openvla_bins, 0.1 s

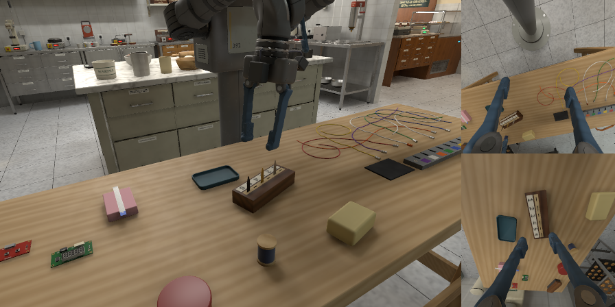R 62 -32 574, -10 94 33, 74 29 -61, 50. L 175 -340 889, 3 90 44, 100 -5 3, 124. Camera 1217, -3 -90 -44

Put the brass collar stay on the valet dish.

129 134 130 128 128 128 102 128 128 128 128 128 128 255
